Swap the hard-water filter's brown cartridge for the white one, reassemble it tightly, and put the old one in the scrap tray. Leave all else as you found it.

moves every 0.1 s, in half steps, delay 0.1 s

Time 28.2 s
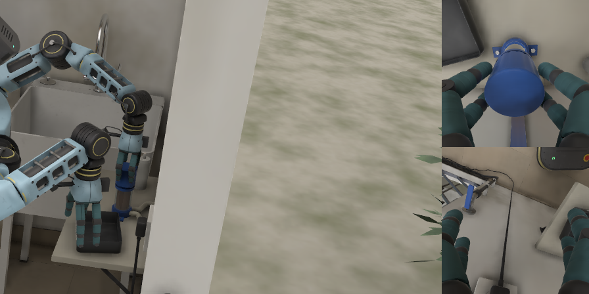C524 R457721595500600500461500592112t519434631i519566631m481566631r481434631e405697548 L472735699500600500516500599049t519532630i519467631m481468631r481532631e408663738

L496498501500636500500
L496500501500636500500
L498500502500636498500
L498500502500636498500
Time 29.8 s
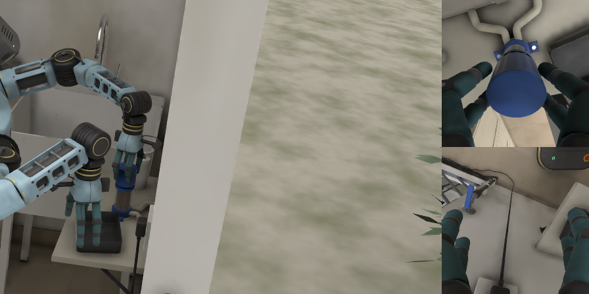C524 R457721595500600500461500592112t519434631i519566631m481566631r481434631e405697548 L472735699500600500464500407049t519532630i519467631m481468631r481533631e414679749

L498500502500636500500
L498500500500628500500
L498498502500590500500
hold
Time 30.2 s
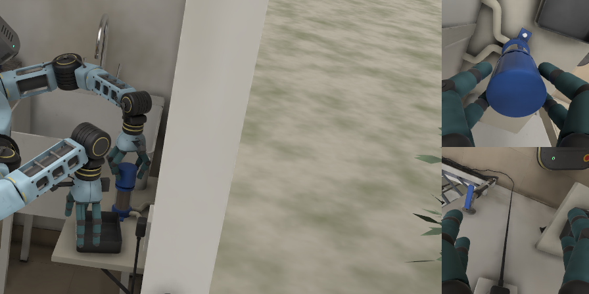C524 R457721595500600500461500592112t519434631i519566631m481566631r481434631e405697548 L472735699500600500406500466049t519532630i519467631m481469631r481533631e415684750

hold
hold
hold
Lt500501501i500511500m500505500r500490500
L498500502500496500500
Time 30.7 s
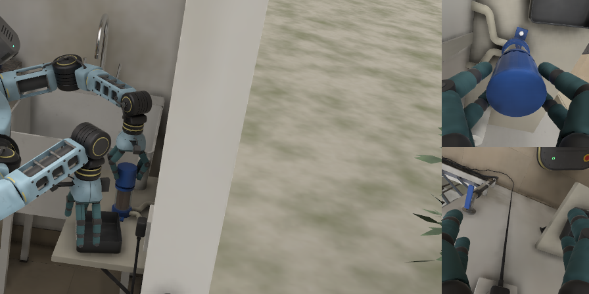C524 R457721595500600500461500592112t519434631i519566631m481566631r481434631e405697548 L472735699500600500404500471049t519532630i519467631m481469631r481532631e415684750

L498500502500494500500i500505500m500505500r500501500e499492496
L496500499500488500500t500496500i500505499m500505499r500495499
L496500499500478498500t500490498i500514496m500514496r500485496
L496500499500460498500t500484496i500523492m500522493r500476493
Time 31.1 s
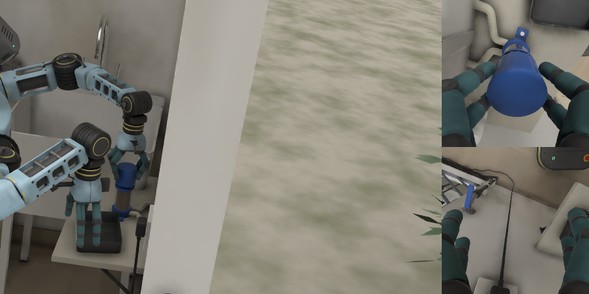C524 R457721595500600500461500592112t519434631i519566631m481566631r481434631e405697548 L472735699500600500406500467046t519532631i519471632m481471631r481531631e415683750

L496498501500428500500t500485496i500525492m500524492r500475493
L498498500500394500500
L498498500500374500500
L498496500500366500500
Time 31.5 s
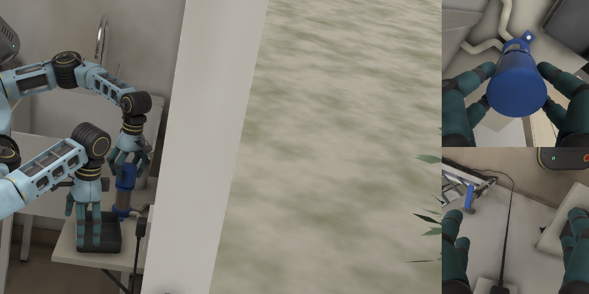C524 R457721595500600500461500592112t519434631i519566631m481566631r481434631e405697548 L472735699500600500439500421043t519530631i519472631m481473631r481530631e414681749

L498496500500364500500i500524492e496480491
L500498500500364498500
L500498500500364498500
L500496500500364498500
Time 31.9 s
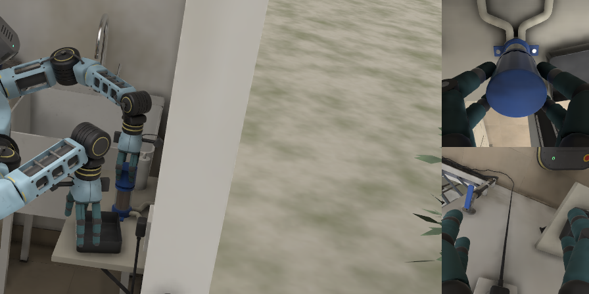C524 R457721595500600500461500592112t519434631i519566631m481566631r481434631e405697548 L472735699500600501507501400043t519530630i519471631m481473631r481530631e414678748

L500496502498362500500e492476490
L502496502500362500500
L502498502500364500500
L502498502500364498500
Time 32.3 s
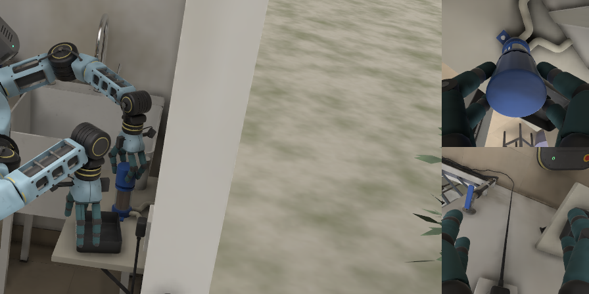C524 R457721595500600500461500592112t519434631i519566631m481566631r481434631e405697548 L472735699499600500585501448043t519530630i519471631m481472631r481529631e412674746

L501496504500364498500
L501496504500362500500
L501496504500364500500e492474480
L499498504500364500500
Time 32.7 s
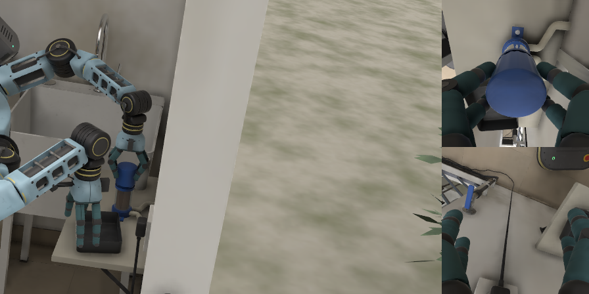C524 R457721595500600500461500592112t519434631i519566631m481566631r481434631e406697548 L472735699499600500598501518043t519530630i519471631m481472631r481529631e411671745

L499496504502364498500
L499496506500362500500
L499498506500362500500
L497498506500364500500
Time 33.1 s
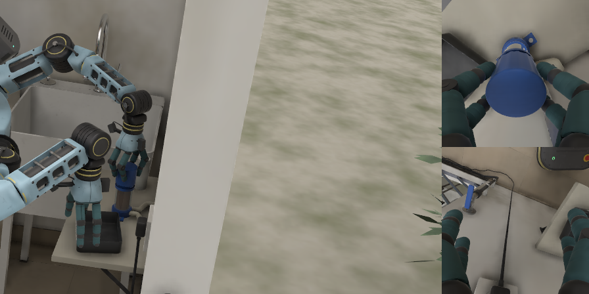C524 R457721595500600500461500592112t519434631i519566631m481566631r481434631e406697548 L472735699500600500552501585043t519530630i519471631m481472631r481529631e409666741

L497496506502364500500e488474467
L497496504500372500500
L497498504500410500500
L495498503500454500500
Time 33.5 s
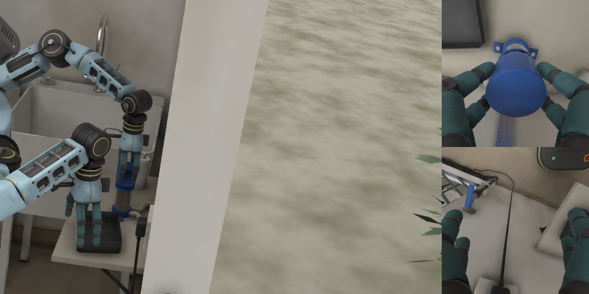C524 R457721595500600500461500592112t519434631i519566631m481566631r481434631e406697548 L472735699500600499469500595043t519530630i519471631m481472631r481529631e407661736

hold
hold
hold
L495498503500504500500t499490498i500518495m500517495r500483496
L495498503500506500500t500497500i500506499m500506499r500494499
